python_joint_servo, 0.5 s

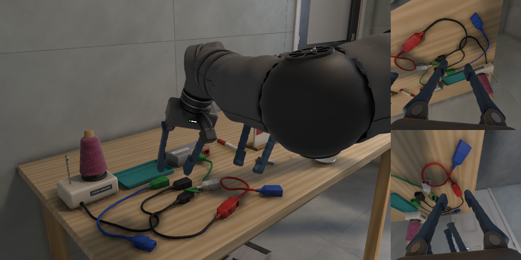R joints 36 13 -44 107 82 -114 28, 500 38 865, 18 42 -89, -92 39 0, 47. L joints 74 43 -81 98 88 -86 28, 630 188 901, 37 -10 -92, 77 59 24, 45. Camera 291 784 1218, 41 -85 -32, -90 -43 -2
right.servo_j([0.635, 0.235, -0.774, 1.863, 1.429, -1.994, 0.496])
right.gripper.move(0.047)
left.servo_j([1.289, 0.748, -1.415, 1.718, 1.534, -1.495, 0.481])
left.gripper.move(0.045)

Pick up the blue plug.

right.servo_j([0.525, 0.275, -0.786, 2.040, 1.260, -2.038, 0.828])
left.servo_j([1.268, 0.780, -1.414, 1.621, 1.575, -1.496, 0.761])
